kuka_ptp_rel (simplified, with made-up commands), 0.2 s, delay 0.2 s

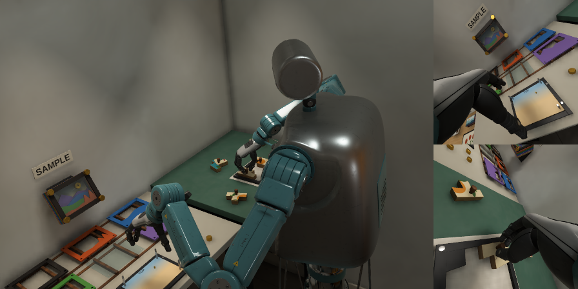R joints 47 81 -71 124 41 -37 29, 409 -322 905, 9 -10 -99, 86 51 3, 15, tips 15 31 125, 23 61 125, 6 61 125. L joints 19 49 -5 129 41 -92 31, 441 324 1008, 0 0 -100, -100 0 0, 96, tips 15 12 123, 21 -106 124, 4 -106 125. Torso joints 350. Base. Camera -232 1079 1787, 43 -79 -44, -90 -43 -11

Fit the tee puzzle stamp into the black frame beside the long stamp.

R: PTP_REL {A1 1.34, A2 -1.82, A3 1.18, A4 2.26, A5 1.88, A6 -4.00, A7 0.11}
R: GRIP(22.2)
R: SET_middle({middle_x 0.0, middle_y 0.9, middle_z 0.0})
